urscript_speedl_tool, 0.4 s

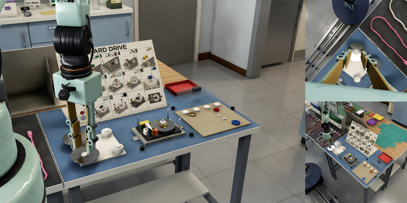R -218 595 910, 0 100 0, -88 0 47, 42. Base. Camera 665, 0 44 90, 100 0 0

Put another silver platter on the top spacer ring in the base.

speedl(in_tool([0.000, 0.004, 0.033, 0.00, 0.00, 0.00]), a=5)
rq_move(102)
set_base([0.000, 0.000, 0.000])
